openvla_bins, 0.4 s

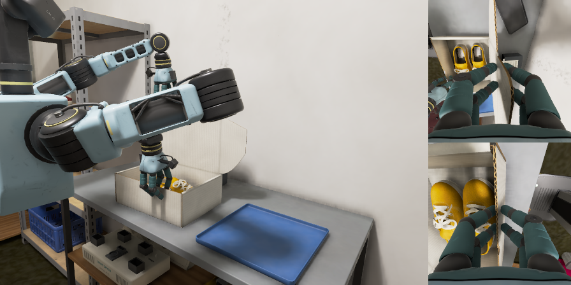R -172 153 852, 6 94 35, -55 32 -77, 1, tips 19 -8 132, 19 9 132, -19 9 132, -19 -8 132. L -176 -152 1063, 7 93 36, 54 -33 77, 4, tips 18 9 131, 19 -12 131, -19 -10 131, -19 10 131. Base. Camera 426, 3 -98 -21

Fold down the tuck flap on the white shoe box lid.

128 128 128 128 128 128 0 128 141 120 128 108 115 128 109 114 128 146 115 127 129 126 170 135 100 0 128 126 128 128 132 127 128 130 127 128 125 127 128 128 128
